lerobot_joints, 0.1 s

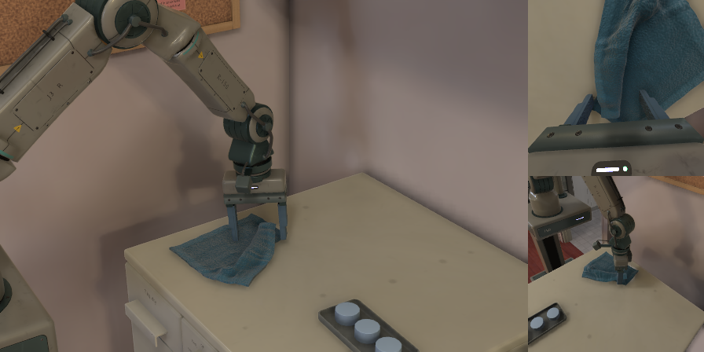R joints 2 45 9 97 -15 36 -38, 613 31 21, 5 -4 -100, -80 59 -7, 78. Torso joints 553. Camera -118 -1184 836, 47 77 -44, 85 -53 -1
{"j1.pos": 2.0, "j2.pos": 45.3, "j3.pos": 8.8, "j4.pos": 96.6, "j5.pos": -15.2, "j6.pos": 36.3, "j7.pos": -37.6, "grip.pos": 71, "t1.pos": 552.5}

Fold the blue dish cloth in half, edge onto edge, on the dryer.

{"j1.pos": 2.0, "j2.pos": 45.3, "j3.pos": 8.8, "j4.pos": 96.6, "j5.pos": -15.2, "j6.pos": 36.5, "j7.pos": -37.6, "grip.pos": 62, "t1.pos": 552.5}
